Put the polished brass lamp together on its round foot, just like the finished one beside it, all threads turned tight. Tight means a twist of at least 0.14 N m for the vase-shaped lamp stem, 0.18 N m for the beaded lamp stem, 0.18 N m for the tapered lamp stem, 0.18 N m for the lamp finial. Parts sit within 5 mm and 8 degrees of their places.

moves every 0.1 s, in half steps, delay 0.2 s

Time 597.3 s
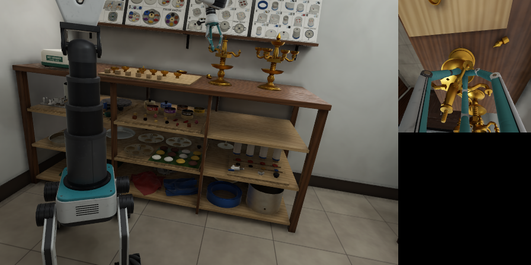C519 R522503654522596484568496573005t500484698i505503698m497503699e512442576

R499496497501500503500
R503492495500498514500
R508490495501498524500
R508496495502498523500
R505504496
R500508496501500506500
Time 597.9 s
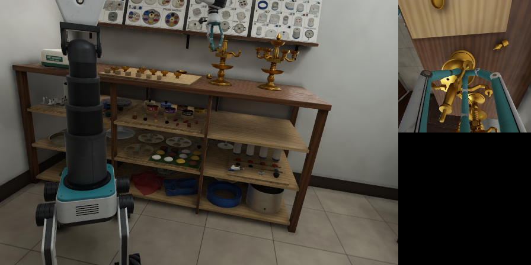C519 R523503654512598485568503574005t500484698i505503698m497503699e512442575

R500506496
R500506496502500501500
hold
hold
R499498494
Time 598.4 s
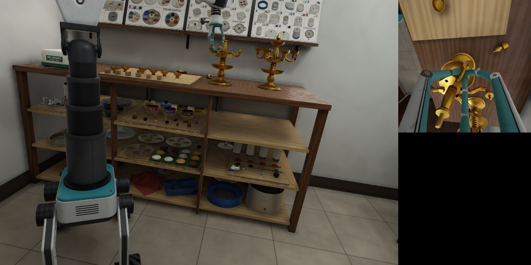C519 R523505654509599486567504574005t500484698i505503698m497503699e513442574

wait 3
Rt500515495i482489491m520487490
Rt500507498i492495497m509494496
Rt500499500i500501500m499500500
Ri501501500m499501500
Rt500499500i501501500m498501500
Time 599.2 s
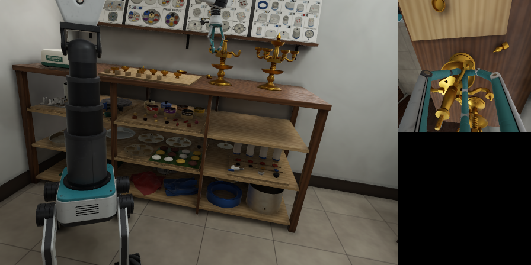C519 R523506654509599486567504574007t500483698i506504698m497504699e513442574

Rt500498500i501500500m498501500
Rt500496500i503501500m497501500
Rt500489500i512507500m485507500
Rt500491500i513507500m485507500
Rt500496501i510506501
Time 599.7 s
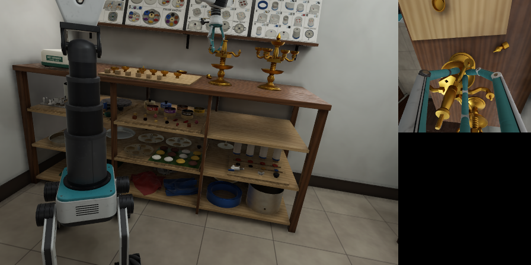C519 R523505654510599486567504574026t500474699i514508699m487508699e513442574

Rt500502501
R497496498t500504501i502501501
R497494498t500503500m499500500
R497488498
R497482498
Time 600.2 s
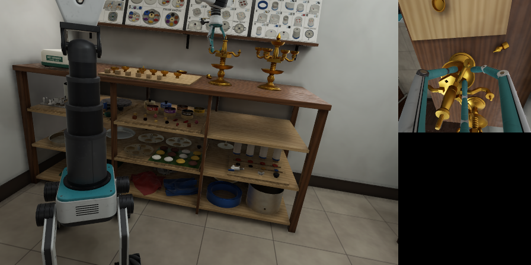C519 R523505654510599486567504574036t500475700i521512700m479512699e513442574

R496474500
R494464501
R495452504
R493442503
R467452493501516498500
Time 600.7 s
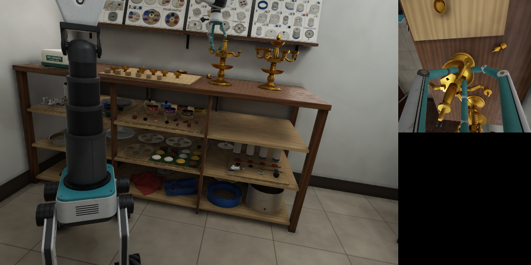C519 R522500655509599486567504574037t500475699i521512700m479512699e512441576

R430474479503540495500
R394496465505570492500
R372506456505594489500
R367508452505610489500
R371508453505616489500
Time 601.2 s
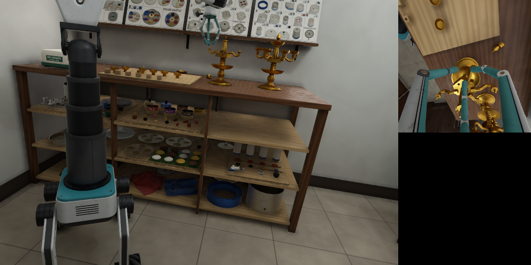C519 R504495650509599485592497539037t500475699i521512700m479512699e513441574

R381506457504620486500
R387506461504620486500
R392506464503620485500
R397506465503620485500
R400504464501620484500
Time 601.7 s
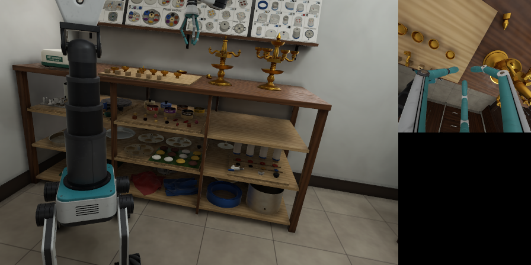C519 R478497642506598483587487452037t500475699i521512700m479512699e512444575

R401504465502620482500
R401504465500618481500
R403506466500618481500e482512521
R403506466499618480500e480506523
R401504465499620480500e479500525
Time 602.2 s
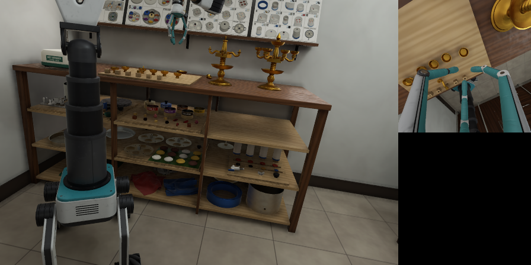C519 R459499636503598480524480405037t500475699i521512700m479512699e508448581

R400504464499620480500e471508531
R398506463497618479500e471506531
R393512462497618479500e468510532
R392520461496618476500e460516536
R398544463495618475500e461526532
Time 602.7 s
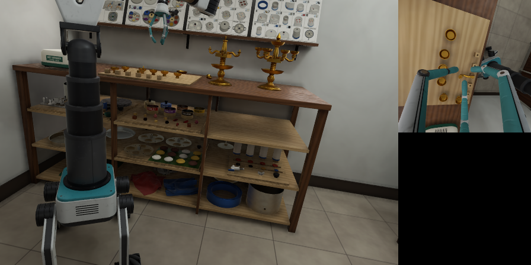C519 R436501629500598478438483424037t500475699i521512700m479512699e501449588

R407572464495618475500
R434602470495610478500
R460620477496598481500
R484614485497570486500
R494592491497540493500
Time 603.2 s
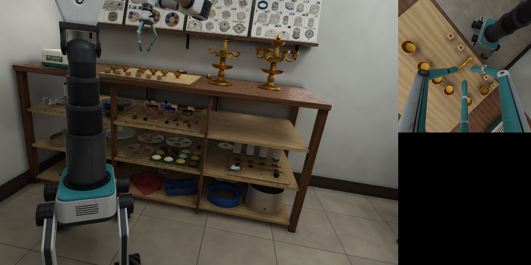C519 R418520622497597475400498504037t500475699i521512700m479512699e494457593

R497556493
R498524496500504500500
R499504497
hold
hold
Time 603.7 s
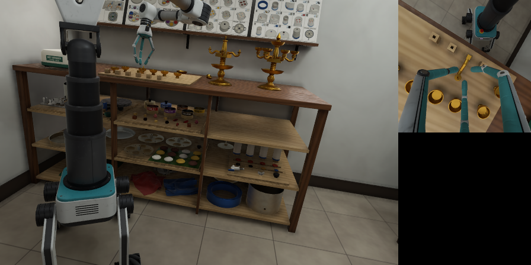C519 R417530622496597474401500515037t500475699i521512700m479512699e494461591

R497512493
R497526491502502501500
R495542485
R495546485
R497544486
R496534488
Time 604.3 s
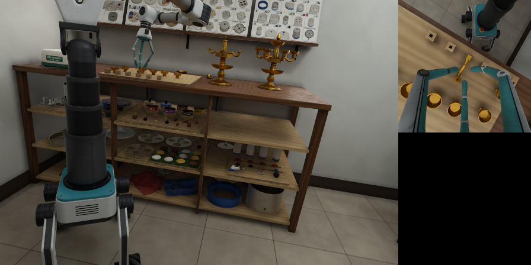C519 R417537620496597475401500516037t500475699i521512700m479512699e495463590

R498522492
R497512493
hold
hold
R499498497
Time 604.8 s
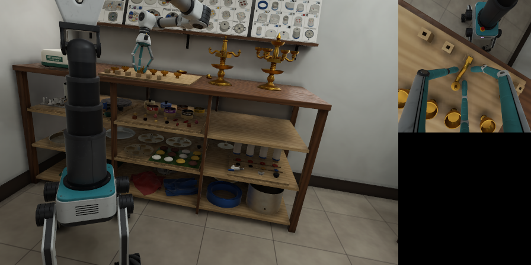C519 R416542619496597475401500516037t500475699i521512700m479512699e494464590

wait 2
Rt500505500i495497500m504498500
hold
Rt500505500
Rt500505500i495497500m504498500
Rt500505500i495497500
Rt500500499m504498500
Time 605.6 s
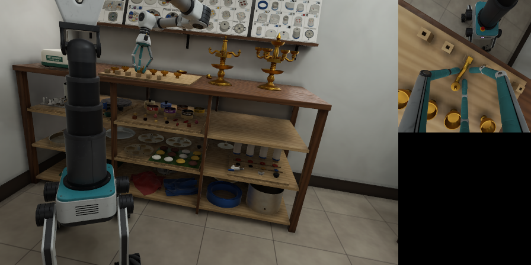C519 R416542619496597475401500516025t500481700i516509700m483510699e495464590

Rt500499500i495497500m504498501
Rt500498500i495497500m503498500
Rm504498500
Ri495497500m505497500
Ri495497500
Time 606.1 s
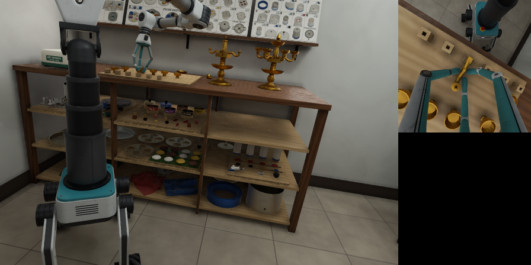C519 R416542619496597475401500516016t500481700i509505700m488507700e495464590

Rm504497500
Ri499499500m505497500
Rm505497500
Rt500502500i498498499m502499500
Rt500509497i488493495m509495495
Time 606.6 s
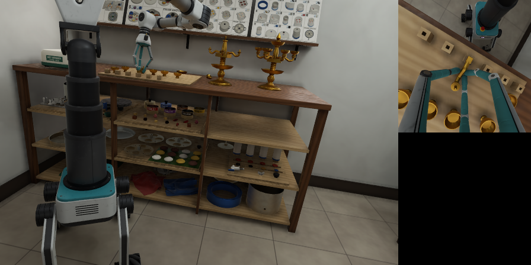C519 R416542619496597475401500516009t500480700i505503700m494504700e495464590

Rt500516494i479488490m518490490
Rt500520492i474485486m523486487
hold
Rt500518494
hold
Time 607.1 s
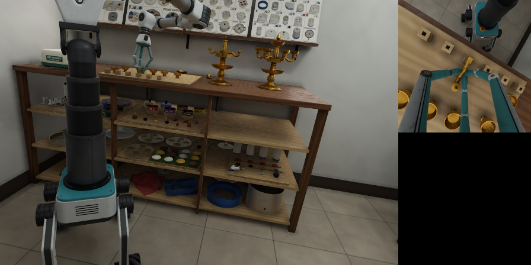C519 R416542619496597475401500516004t500483698i503502700m496503699e495464590

hold
R499492497
R499490497
R498484499
R498482499
R498476499
R499474497
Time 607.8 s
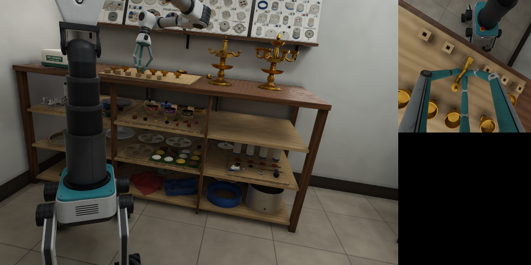C519 R416541619496597475401500516004t500483698i503502700m496503699e495464590

R499468497
R499464497
R504456498
R513450499501498498500
R534444503503488499500
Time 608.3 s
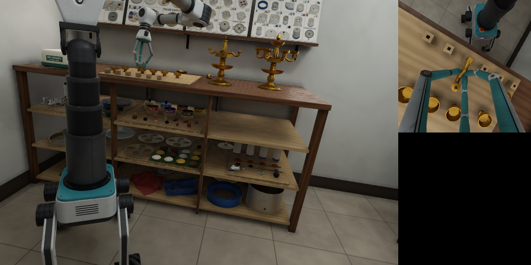C519 R417535619496597475401500516004t500483698i503503700m496503699e495462590

R561444506506476502500
R592446509511458502500
R616446512512442503500
R631444515516424501500
R638444515517414499500
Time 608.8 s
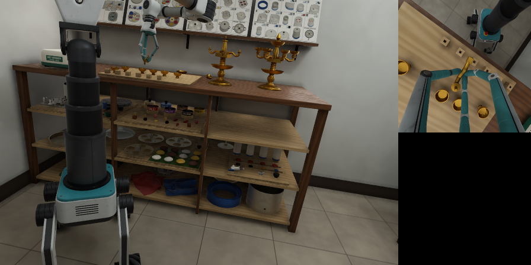C519 R429524621499598479400498499004t500483698i503503700m496503699e504453583

R641444514517404496500
R641444514516398494500
R639444513514394490500
R639444513512392484500
R639444513509392479500
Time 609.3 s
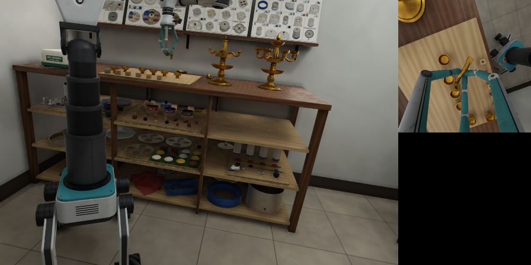C519 R464512626510599496429505430004t500483698i503503700m496503699e518437565

R640444516508396477500e532436402
R640444516503402476500e527444403
R640444516502408475500
R634448513500420474500
R625454513499434476500
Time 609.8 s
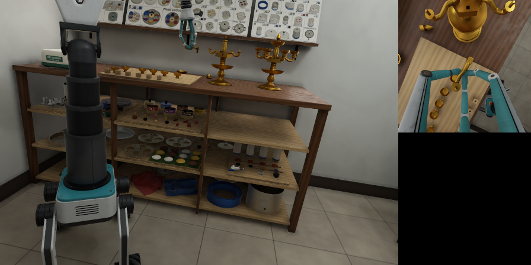C519 R492501630522597512492514401004t500483698i503503700m496503699e525423544

R605474510500454481500
R582494510499470487500
R550516504500484493500
R522528502
R506524499
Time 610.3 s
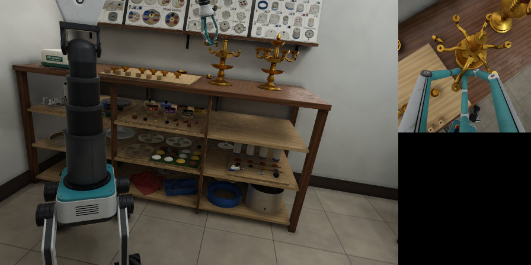C519 R518496633528594521535511407004t500483698i503503700m496503699e526417533

R498516499
hold
R497500498
hold
hold
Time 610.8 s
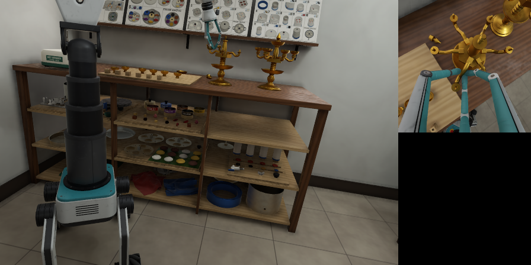C519 R519500633529593522535511407004t500483698i503503700m496503699e526417533

R498496496
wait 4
R498498499499500502500
R497502501493498503500
R497506501492498505500
R497508501
R498506499e500512507
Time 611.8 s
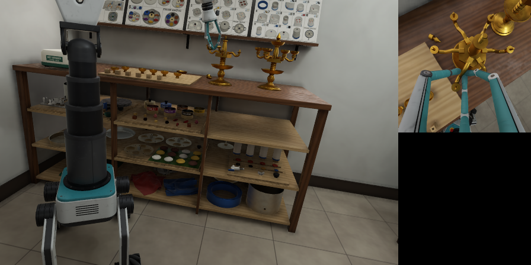C519 R519501633527594519536509407004t500483698i503503700m496503699e526417535

R498506496
R496504495
R495502492
R495498492498502499500
R495496497497500501500
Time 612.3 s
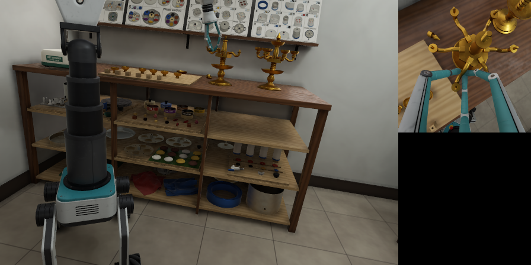C519 R519503633526595519536508407004t500483698i503503700m496503699e526419535

R497496501493500503500
R500498500493500503500
R503498499491500503500
R503498502490500505500
R502498504490500505500
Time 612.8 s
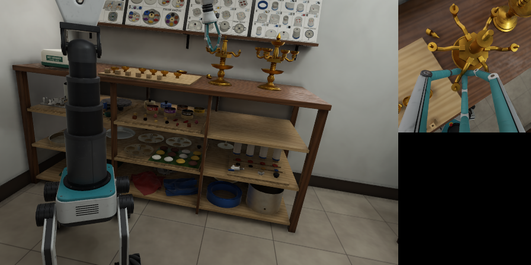C519 R519503633525596515536505407004t500483698i503502699m496503699e526420537

hold
hold
hold
hold
hold
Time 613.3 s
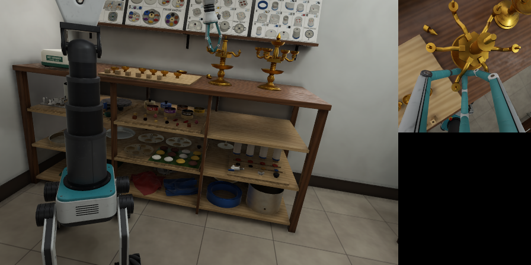C519 R519503633523597510535501407004t500483698i503503700m496503699e525421540

hold
hold
R500494500492500502500
R501492506482500505500
R501494506481500507500
R502500504
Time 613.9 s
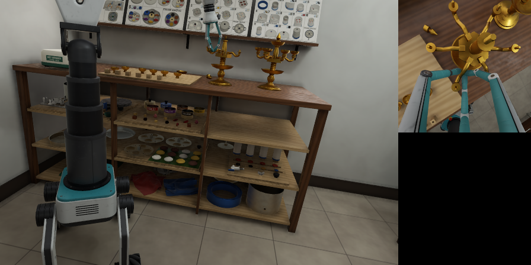C519 R519503633521597506536498407004t500483698i503503700m496503699e525422543

R501504498496500502500
R500504496499500502500
R501504498
R500504500
R499502497
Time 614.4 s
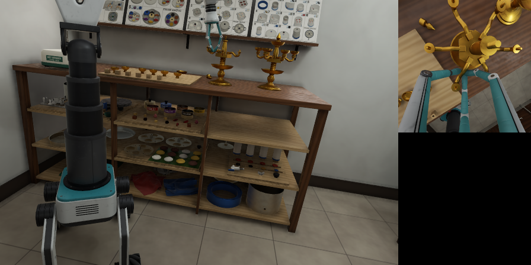C519 R519504634519598501536494407004t500483698i503502699m496503699e524424546

R499500497
hold
hold
hold
hold
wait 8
